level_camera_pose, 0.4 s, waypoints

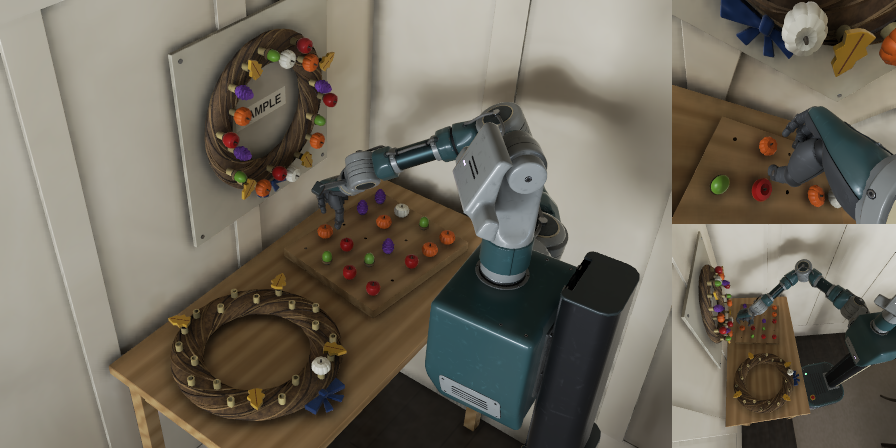R -8 1217 1552, -2 100 1, -51 -2 86, 33, tips 15 14 124, 15 80 125, 6 44 74, -10 40 66, -21 39 59. Base. Camera 1317, 0 62 78, 100 0 0
R498804638498600501449498586033t500500500i500500500m500500500r500500500l500500500 B500500500

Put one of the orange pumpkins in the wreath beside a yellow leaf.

R495807640497600501450498586033i500499500r500501499
